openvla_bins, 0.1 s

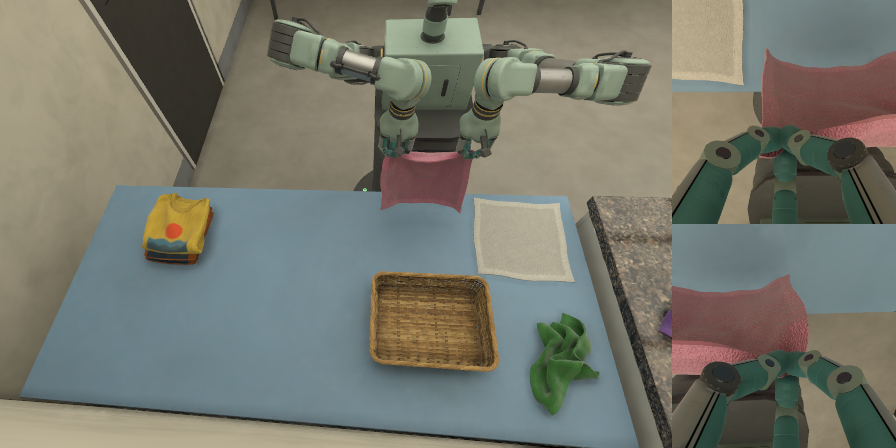R 153 -191 954, 2 46 89, -82 -50 28, 0, tips 0 -3 146, 2 6 147, -12 9 144. L 346 -184 935, 7 47 88, -90 41 -15, 0, tips 0 3 147, 3 -5 147, -14 -6 145. Base. Camera 1835, -7 -49 -87

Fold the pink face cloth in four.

128 128 130 128 128 128 77 128 128 128 128 128 128 128 128 128 128 128 130 128 128 128 81 128 128 128 128 128 128 128 128 128 128 128 128
